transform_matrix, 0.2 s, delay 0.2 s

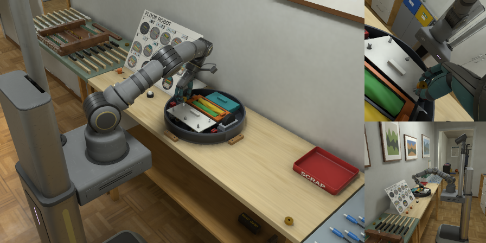R 464 68 91, 1 0 -100, -100 1 -1, 17, tips 13 24 104, 20 52 105, 6 55 105. Base. Camera -392 -912 922, 53 61 -59, 76 -65 1
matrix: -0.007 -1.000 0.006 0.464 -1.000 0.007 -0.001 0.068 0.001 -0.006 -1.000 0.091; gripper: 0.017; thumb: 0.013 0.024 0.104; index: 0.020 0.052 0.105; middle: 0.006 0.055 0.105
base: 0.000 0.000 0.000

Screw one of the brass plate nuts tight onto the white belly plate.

matrix: -0.007 -1.000 0.010 0.466 -1.000 0.007 -0.005 0.068 0.005 -0.010 -1.000 0.084; gripper: 0.002; thumb: 0.014 0.034 0.102; index: 0.020 0.048 0.104; middle: 0.005 0.050 0.103
